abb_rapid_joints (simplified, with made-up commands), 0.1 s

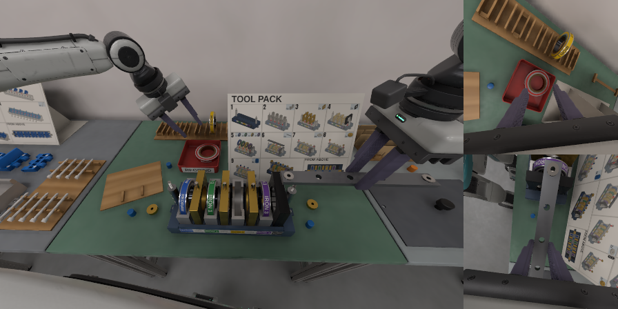R joints 103 53 -82 113 104 -103 -36, 399 -231 191, 0 0 -100, 99 14 0, 32. L joints 112 53 -108 98 100 -65 87, 557 227 157, 33 -24 -91, 62 -67 40, 57. Torso joints 354. Base. Head 10 46. Camera 150 13 474, 69 12 -72, 17 -99 0
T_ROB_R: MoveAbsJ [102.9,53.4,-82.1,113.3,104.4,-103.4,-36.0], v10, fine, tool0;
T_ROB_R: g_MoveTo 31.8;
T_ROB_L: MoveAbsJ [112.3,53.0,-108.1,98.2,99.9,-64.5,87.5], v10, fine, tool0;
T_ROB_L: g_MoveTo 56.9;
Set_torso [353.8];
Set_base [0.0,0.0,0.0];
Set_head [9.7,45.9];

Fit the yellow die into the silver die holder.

T_ROB_R: MoveAbsJ [103.1,53.3,-81.9,113.2,104.7,-103.7,-35.9], v20, fine, tool0;
T_ROB_R: g_MoveTo 0.0;
T_ROB_L: MoveAbsJ [112.7,46.7,-107.5,89.5,101.4,-70.6,78.5], v400, fine, tool0;
T_ROB_L: g_MoveTo 53.9;
